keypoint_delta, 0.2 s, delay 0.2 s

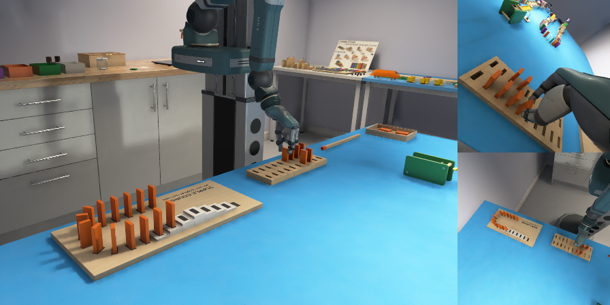R 187 373 1178, -2 100 -4, 69 -2 -73, 9, tips 15 29 124, 16 62 126, 6 44 70. Base. Camera 433, 1 31 95, 100 -2 0

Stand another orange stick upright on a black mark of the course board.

R500478500506501493494501506t501506499i501494499m500500499 B500500500
